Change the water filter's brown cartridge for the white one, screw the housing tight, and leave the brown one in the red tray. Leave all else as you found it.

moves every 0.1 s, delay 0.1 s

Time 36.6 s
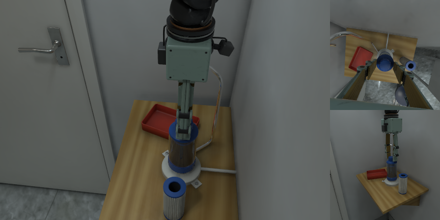C543 R514625373500600500489500401068e419493319

R500499500500500500500
R500500500500500500463
hold
hold
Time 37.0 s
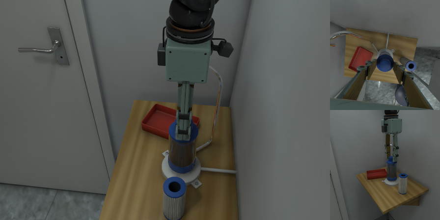C543 R513625373500600500489500401066e419493319

hold
hold
hold
R500500500500498500500
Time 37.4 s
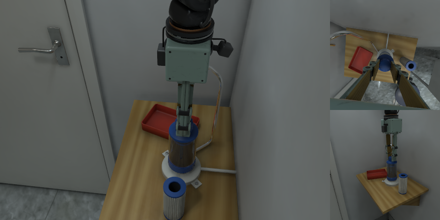C543 R513625373500600500489500401042e419493319

R500499500500489500500
R500498500500478500500
R500497500500472500500
R501497500500472500500
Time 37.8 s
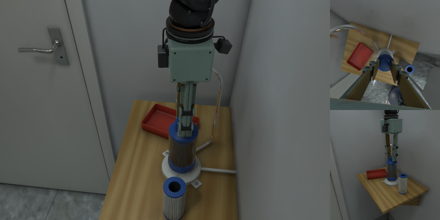C543 R513625373500600500508500400043e419493319

R500497500500481500500
hold
hold
hold
